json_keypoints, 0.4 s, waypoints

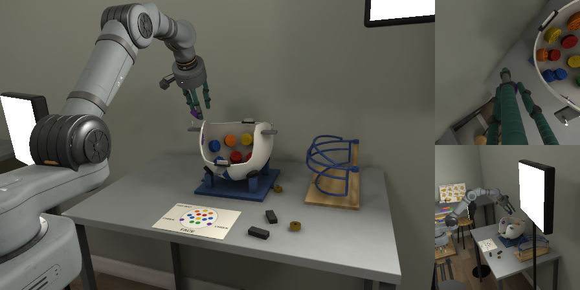R 824 13 231, 56 12 -82, -7 -98 -19, 47. Base. Camera -196 -488 437, 88 38 -29, 38 -92 -7
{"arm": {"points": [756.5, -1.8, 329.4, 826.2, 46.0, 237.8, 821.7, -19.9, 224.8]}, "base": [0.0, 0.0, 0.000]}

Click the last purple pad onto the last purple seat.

{"arm": {"points": [739.4, -95.7, 348.0, 802.1, -32.1, 261.9, 790.9, -87.3, 235.5]}}
